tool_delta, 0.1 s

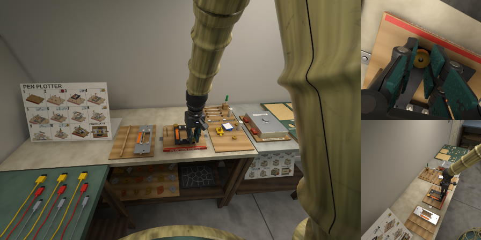R 62 489 471, 0 100 0, -98 0 -22, 20. Base. Head -3 39. Camera 550, 0 63 78, 100 0 0

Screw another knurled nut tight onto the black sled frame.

R500500500501499509480 B500500500
